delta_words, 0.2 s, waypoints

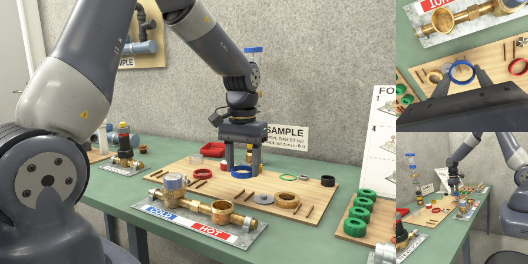R 101 254 664, 0 100 0, -81 1 59, 59. Base. Camera 340, -1 23 97, 100 4 0

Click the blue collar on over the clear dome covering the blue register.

R left 64 up 14 near 6 tipaway 0 close 8
